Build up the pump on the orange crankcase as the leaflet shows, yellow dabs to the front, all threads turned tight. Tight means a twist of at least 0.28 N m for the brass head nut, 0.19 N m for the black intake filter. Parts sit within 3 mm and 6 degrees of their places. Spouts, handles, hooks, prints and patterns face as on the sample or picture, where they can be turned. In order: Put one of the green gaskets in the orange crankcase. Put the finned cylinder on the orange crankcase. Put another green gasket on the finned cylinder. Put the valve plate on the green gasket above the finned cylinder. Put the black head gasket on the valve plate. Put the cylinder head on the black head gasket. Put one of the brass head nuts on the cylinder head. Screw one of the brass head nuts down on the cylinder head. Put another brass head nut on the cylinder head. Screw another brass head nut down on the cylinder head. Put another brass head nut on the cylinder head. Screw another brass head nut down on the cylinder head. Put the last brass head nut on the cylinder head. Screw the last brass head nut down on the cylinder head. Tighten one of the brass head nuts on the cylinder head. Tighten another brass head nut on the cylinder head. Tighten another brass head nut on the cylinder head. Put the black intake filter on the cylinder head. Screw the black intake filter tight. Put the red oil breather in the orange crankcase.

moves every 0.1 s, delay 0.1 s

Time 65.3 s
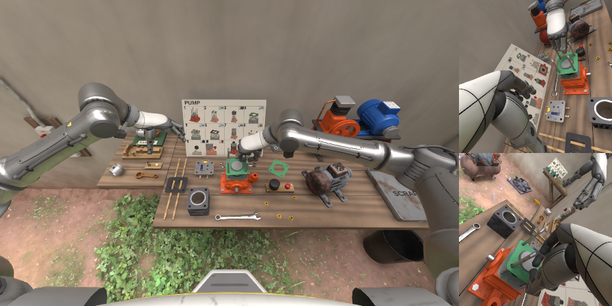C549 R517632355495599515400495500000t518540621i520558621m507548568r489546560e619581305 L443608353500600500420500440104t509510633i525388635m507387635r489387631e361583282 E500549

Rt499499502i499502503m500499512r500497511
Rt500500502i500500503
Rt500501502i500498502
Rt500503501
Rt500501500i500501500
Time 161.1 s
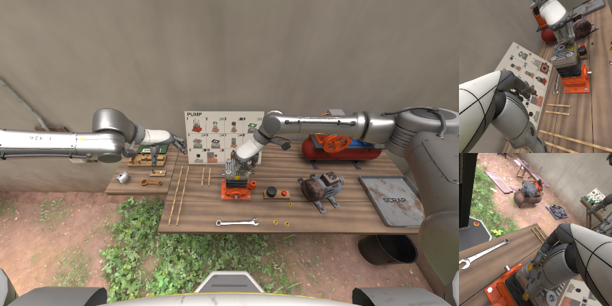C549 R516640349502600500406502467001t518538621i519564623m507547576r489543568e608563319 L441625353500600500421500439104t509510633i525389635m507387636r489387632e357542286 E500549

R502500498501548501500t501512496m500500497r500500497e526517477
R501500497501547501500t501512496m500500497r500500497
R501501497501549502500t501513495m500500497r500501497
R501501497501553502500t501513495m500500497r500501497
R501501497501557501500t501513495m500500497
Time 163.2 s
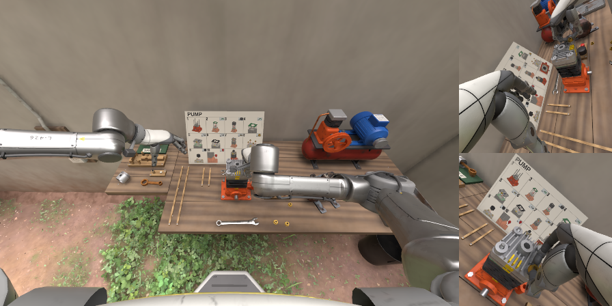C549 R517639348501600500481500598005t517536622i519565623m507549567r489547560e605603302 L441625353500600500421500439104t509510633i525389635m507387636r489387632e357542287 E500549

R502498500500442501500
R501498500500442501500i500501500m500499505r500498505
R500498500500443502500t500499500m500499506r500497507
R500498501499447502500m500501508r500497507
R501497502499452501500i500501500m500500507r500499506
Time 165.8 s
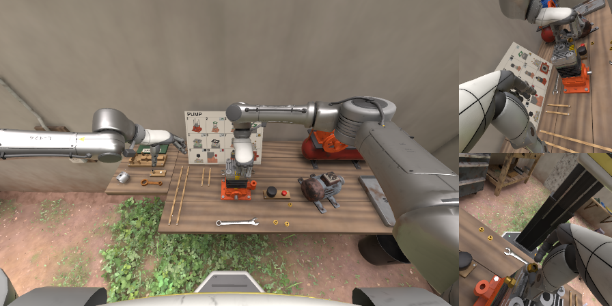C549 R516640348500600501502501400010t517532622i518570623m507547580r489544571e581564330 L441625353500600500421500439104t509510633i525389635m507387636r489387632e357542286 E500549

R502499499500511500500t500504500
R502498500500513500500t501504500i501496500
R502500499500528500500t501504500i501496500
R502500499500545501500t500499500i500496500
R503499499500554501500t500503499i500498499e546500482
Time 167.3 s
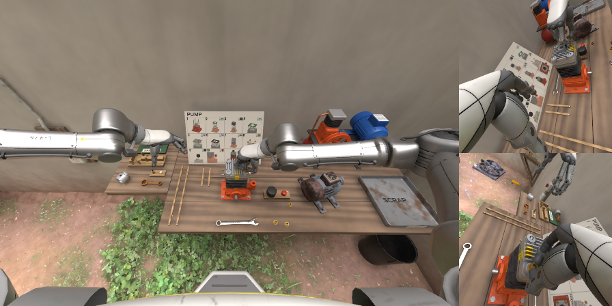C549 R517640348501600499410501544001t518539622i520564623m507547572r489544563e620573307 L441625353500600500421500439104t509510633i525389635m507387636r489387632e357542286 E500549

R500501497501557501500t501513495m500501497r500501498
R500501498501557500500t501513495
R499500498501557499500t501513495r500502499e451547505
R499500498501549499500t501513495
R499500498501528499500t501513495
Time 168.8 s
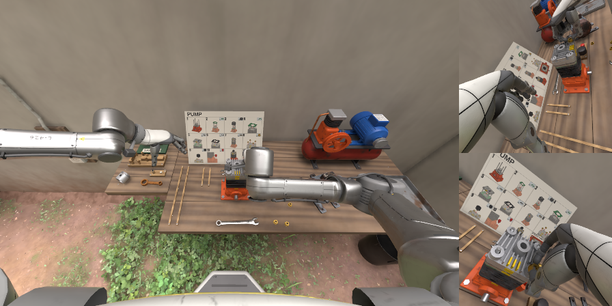C549 R517639348499600502503498600004t518537622i520566623m507548568r489547560e603605302 L441625353500600500421500439104t509510633i525389635m507387636r489387632e357541287 E500549

R503498500501443500500i500503500
R502498500500441500500m500500501e536444503
R501498500500441500500t500498500i499501500m500499505r500498505
R500498500500444501500m500498508r500497507
R500498501500450501500m500498508r500497507
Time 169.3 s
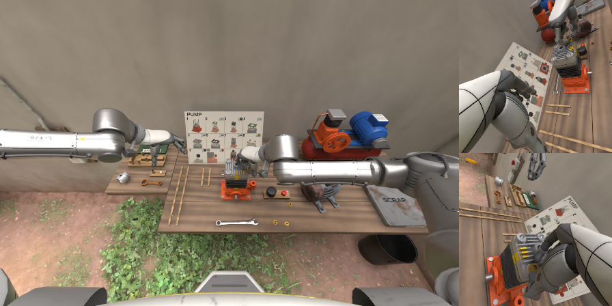C549 R516640348501600502420500560009t517533622i519569623m507548570r489546561e620580304 L441625353500600500421500439104t509510633i525389635m507387636r489387632e357542287 E500549

R500497502500456501500t500499501m499500506r500499506
R501497502500458500500m499501504
R500497500500459500500e476486520
R499497498500457500500i499500501r500500501
R499498497500450500500m500500501
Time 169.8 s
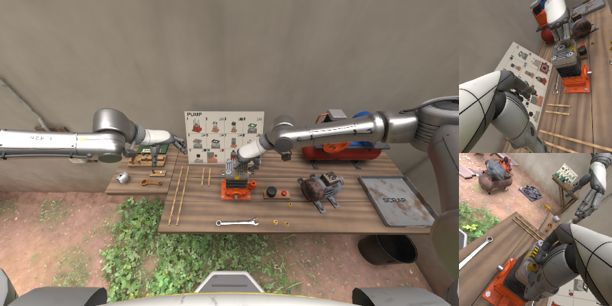C549 R517640349499600503401500485010t517532623i519570623m506547579r489544570e613556316 L441625353500600500421500439104t509510633i525389635m507387636r489387632e357542287 E500549

R498498498500444499500
R498499498500441499500
R498500498500441498500e445506524
R499500498500441498500
R499500497501446498500
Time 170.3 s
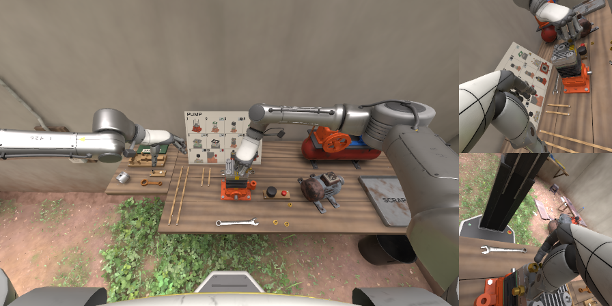C549 R516640348497600502454501411010t517532623i518570624m507547580r489544571e594563326 L441625353500600500421500439104t509510633i525389635m507387636r489387632e357542286 E500549

R500499497500466498500
R501499498
R502499499500498499500
hold
hold
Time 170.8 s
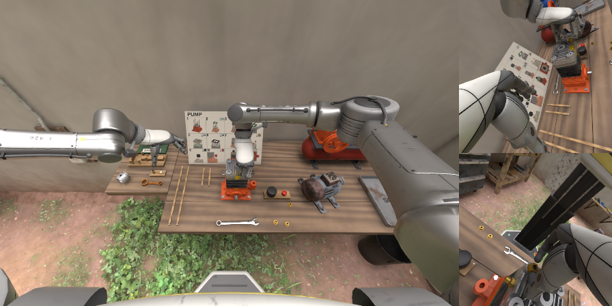C549 R516640348498600501503501400010t517532623i518570624m507547580r489544571e582563330 L441625353500600500421500439104t509510633i525389635m507387636r489387632e357542286 E500549

hold
R501499499
hold
hold
Rt500501500
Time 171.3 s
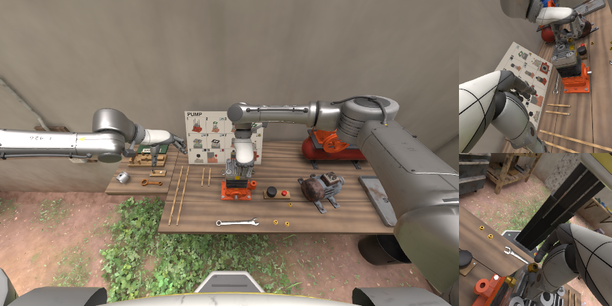C549 R516640348499600501503501400010t517532623i518570624m507547580r489544571e582563330 L441625353500600500421500439104t509510633i525389635m507387636r489387632e357542286 E500549

R501499499500498500500t501505500i501495500
R501498499500497500500t501506500i501494500
R501498499500501501500t501506500i501494500e498498501
R501499499500509501500t501506500i501494500
R502500499500525501500t500503499i500497498
R502500499500541501500t501508496i501492495m500500498r500500498e531503490
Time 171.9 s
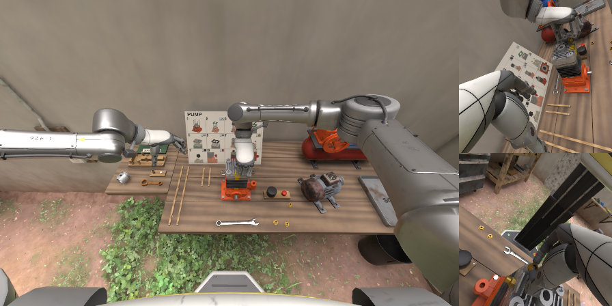C549 R516640348498600501500501400002t517537623i519565625m507547580r489544571e583562330 L441625353500600500421500439104t509510633i525389635m507387636r489387632e357542286 E500549

R502500500499550501500t501514494i502487492m500500496r500500497
R502499500499552501500t502515494i503486493r500500497e542499483
R503499499499552501500t501515495m500500497r500500497
R503499499499552502500t501514495m500500497r500500497e542493479
R503500499500551502500t501514495i501485493m500500497r500500497
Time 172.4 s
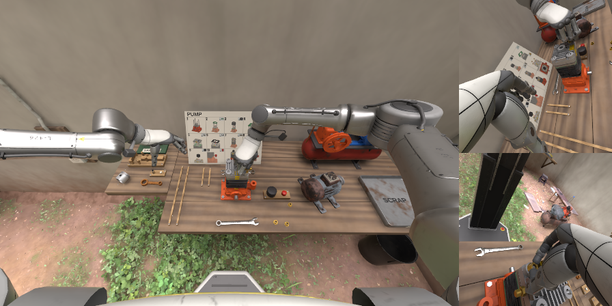C549 R516640349499600502427501431001t518539622i520564624m507547576r489544567e601562323 L441625353500600500421500439104t509510633i525389635m507387636r489387632e357541286 E500549

R503500499500550501500t501513495m500500497r500501497
R503500498500548502500t501513495m500500497r500501497e529504479
R502500498500546502500t501513495m500500497r500501497e528528474
R501500497500546502500t501513495i503485492m500500497r500501497
R501500497500549502500t501513495m500501497
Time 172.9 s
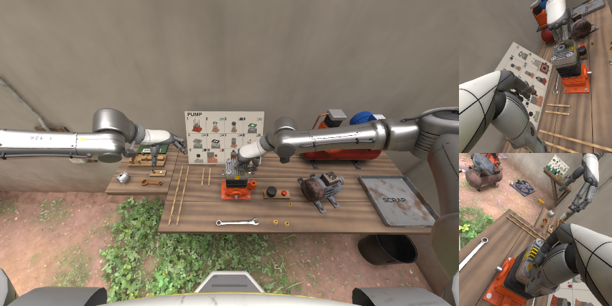C549 R517640349500600501401500510001t518539622i518565624m507547571r489545562e618562312 L441625353500600500421500439104t509510633i525389635m507387636r489387632e357542287 E500549

R501500497500552502500t501513495r500501499
R500500497500553502500t501513495m500501499
R500500498500553501500t501513495
R500500498500553501500t501513495
R500500498500553500500t501513495e458545502
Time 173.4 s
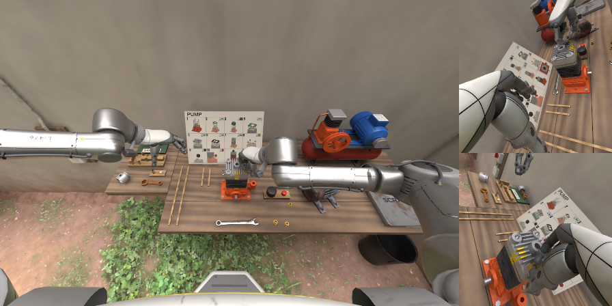C549 R517640348498600500445499584001t518539622i519564624m507548568r489546560e617592301 L441625353500600500421500439104t509510633i525389635m507387636r489387632e357542287 E500549

R500500498500551500500t501513495e453533509
R500499498500536499500t501513495
R500499499501516499500t501514495
R500499499501504499500t501514495
Rt501514495
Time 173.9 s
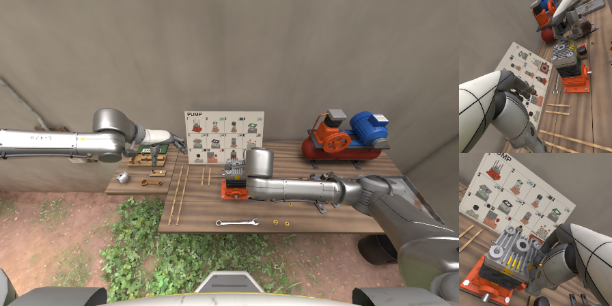C549 R517640348498600501511499599001t518539622i519564623m507548568r489546560e601606302 L441625353500600500421500439104t509510633i525389635m507387636r489387632e357542287 E500549

Rt501514495
Rt500512495i502488494
Rt500505498i501495498
R501499499501499501500t500499500i500501500
R501498499501497502500
R501496499501494501500
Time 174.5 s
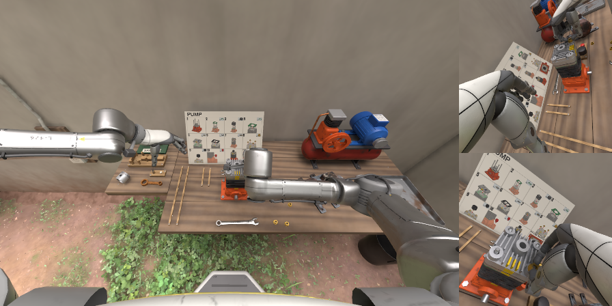C549 R517640348498600502511498599003t518538622i519565624m507548568r489546560e601607302 L441625353500600500421500439104t509510633i525389635m507387636r489387632e357542287 E500549

R501496499501479500500t500499500i500501500
R501498500502462499500t500498500i500502500e538468498
R502499500502451499500t499495500i499504500m500499502r500499502
R502499500501448499500m500499506r500499506
R502499499501448500500m500498508r500499506
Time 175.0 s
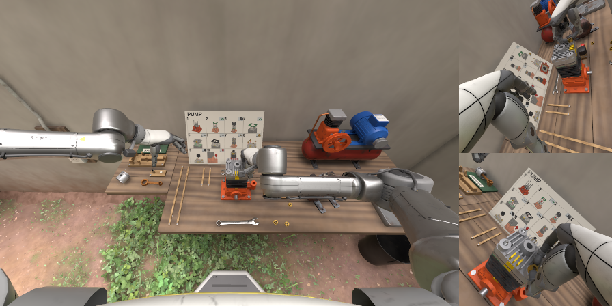C549 R517640348498600503465496594007t517535622i518568624m507548568r489546561e613596301 L441625353500600500421500439104t509510633i525389635m507387636r489387632e357542287 E500549

R501498500501448500500i500501500m500499508r500499506e521441512
R500498500501449500500t500499500m500500506r500499505
R500498500501451500500m500500502r500499504
R501498500501455500500m500501502
R501497502501460500500e474441530
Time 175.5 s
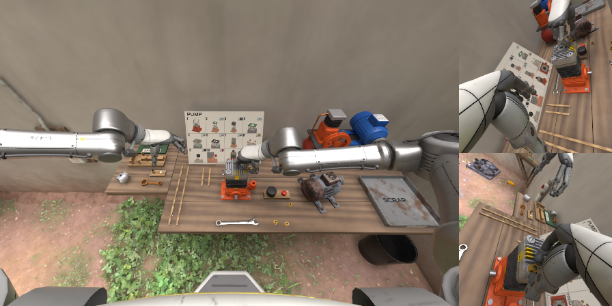C549 R516640348498600503405497530010t517532622i518570624m507546579r489544570e620567309 L441625353500600500421500439104t509510633i525389635m507387636r489387632e357542287 E500549

R501497502501460499500e474479522
R499498499500454498500
R498498496500449499500
R498498497500447499500
R499499497501447498500
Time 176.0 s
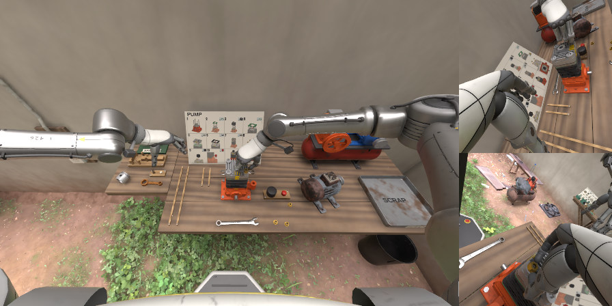C549 R517640349497600504411499455011t517532622i518570624m507547580r489544571e609557319 L441625353500600500421500439104t509510633i525389635m507387636r489387632e357542287 E500549

R499500497501447498500
R499500498501448498500e450504521
R499500498501448497500
R500500498501457497500
R500500498501476498500
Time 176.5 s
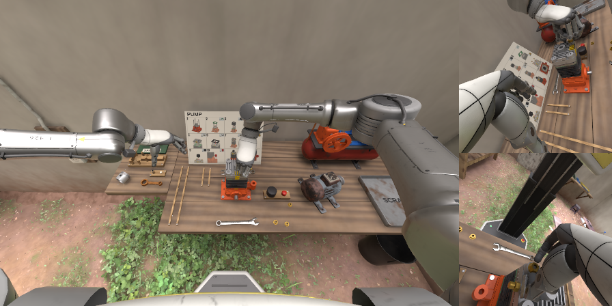C549 R516640348496600503481502402011t517532622i518570624m507547580r489544571e588561328 L441625353500600500421500439104t509510633i525389635m507387636r489387632e357541286 E500549

R501500498500492499500
R502499498
hold
hold
R500499499500508500500t500501500i500498500
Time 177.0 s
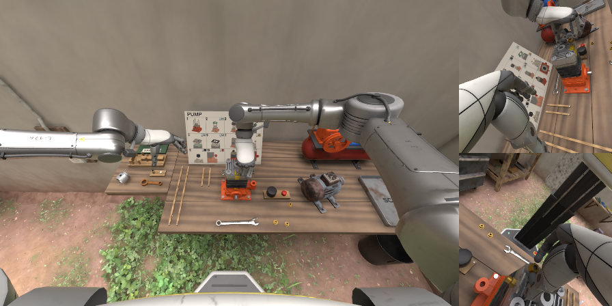C549 R516640348496600503502503400011t517532622i518570624m507547580r489544571e583561330 L441625353500600500421500439104t509510633i525389635m507387636r489387632e357542286 E500549

R500499499500515500500t501505500i501495500e507500498
R501499499500516500500i501495500
R502499499500515501500t501505500i501494500
R502500499499528501500t501505500i500495500
R502500500499544502500t501505500i500499499e535500487
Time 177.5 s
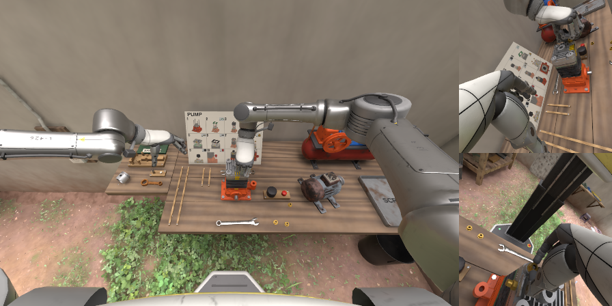C549 R516640348497600503482503402004t517536622i519566624m507547580r489544571e587561329 L441625353500600500421500439104t509510633i525389635m507387636r489387632e357542286 E500549

R503500500498553502500t500504499i500496498
R503500500498556503500t501508496i502490495m500500498r500500498e545495479
R502500499499556503500t501513494i503484492m500500496r500500497
R503500500500555502500t501513495r500500497
R503500499499550502500t501512496m500500497r500500497
